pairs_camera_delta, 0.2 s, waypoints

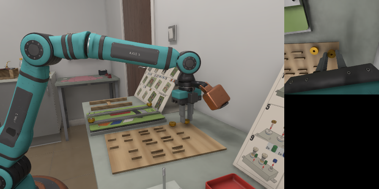R 177 97 742, 4 97 24, 89 -14 43, 26. Camera 310, -4 -97 -24

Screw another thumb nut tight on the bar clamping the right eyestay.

position x=-72 y=-59 z=+59 rotation rx=-2.2 ry=-44.7 rz=-10.8 grip=-5
